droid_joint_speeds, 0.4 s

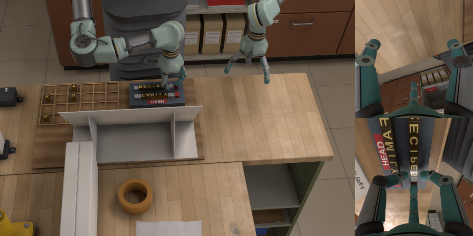R joints 78 8 -85 105 -141 118 93, 402 44 908, 0 0 -100, -81 59 0, 30, tips 0 -23 146, 20 11 146, -20 11 146. L joints 106 59 -106 111 -115 102 -71, 450 321 990, 0 0 -100, 0 -100 0, 142, tips 0 82 147, 71 -41 147, -71 -41 147. Torso joints 375. Base. Camera 1572 -190 2214, -60 14 -78, 19 98 2

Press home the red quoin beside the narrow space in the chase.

[-0.06, 0.01, -0.04, -0.03, -0.04, -0.06, 0.00, 0.78, 0.000, 0.000, 0.000, 0.000, 0.000, 0.000, 0.000, 0.000, 0.000, 0.00, -0.01, 0.00, -0.01, 0.00, 0.00, 0.00, 0.00, 0.000, 0.000, 0.000, 0.000, 0.000, 0.000, 0.000, 0.000, 0.000, 0.000, 0.000, 0.000, 0.000]
